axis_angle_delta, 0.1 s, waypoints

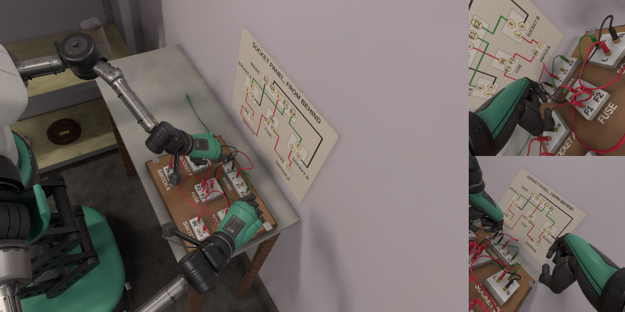R 568 -391 170, 53 24 -81, 74 34 58, 5, tips 17 32 106, 18 62 108, 6 44 75, -10 40 66, -21 39 59. L 585 -172 81, 20 19 -96, -93 33 -13, 5, tips 17 -32 106, 18 -62 108, 7 -44 74, -10 -40 66, -22 -39 60. Base. Camera 312 -644 900, 35 46 -82, 87 -48 10

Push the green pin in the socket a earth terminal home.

right position: 0.0 0.0 -0.1; rotation: -0.12 0.88 0.45 0.5; gripper: 0.5; thumb: 0.0 0.0 0.0; index: 0.0 0.0 0.0; middle: 0.0 0.0 -0.1; ring: 0.0 -0.1 0.0; little: -0.1 0.0 0.0
left position: 0.0 0.0 -0.1; rotation: -0.49 0.03 -0.87 0.6; gripper: 0.6; thumb: 0.0 0.0 0.0; index: 0.0 0.0 0.0; middle: -0.1 0.0 0.0; ring: 0.0 0.0 -0.1; little: 0.0 0.0 0.0
base: 0.0 0.0 0.1
